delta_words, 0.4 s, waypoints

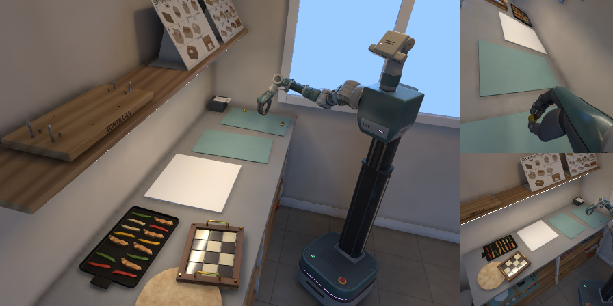R 246 886 1888, 0 100 0, -86 0 -52, 11, tips 15 33 124, 23 59 125, 6 58 125, -10 43 56, -22 41 51. Base. Camera 1009, 2 53 84, 100 -3 0

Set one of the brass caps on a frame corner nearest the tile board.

R right 1 away 1 close 11t500511497i499496499m500493497r500500500l500500500 B515504523
